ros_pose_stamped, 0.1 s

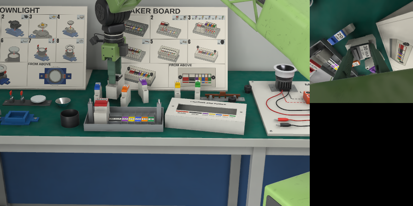R 1073 148 64, 0 0 -100, 73 -68 0, 44. Base. Camera -426 755 744, 81 -41 -43, -45 -89 0
pose: {position: {x: 1.0732, y: 0.1476, z: 0.0636}, orientation: {x: -0.916, y: -0.401, z: 0.001, w: 0.002}}
gripper: {position: 0.0445}
base: {forward: 0.0000, left: 0.0000, turn_left: 0.000}

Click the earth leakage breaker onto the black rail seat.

pose: {position: {x: 1.0592, y: 0.1530, z: 0.1026}, orientation: {x: -0.911, y: -0.413, z: 0.001, w: 0.002}}
gripper: {position: 0.0333}
base: {forward: 0.0000, left: -0.0001, turn_left: 0.000}
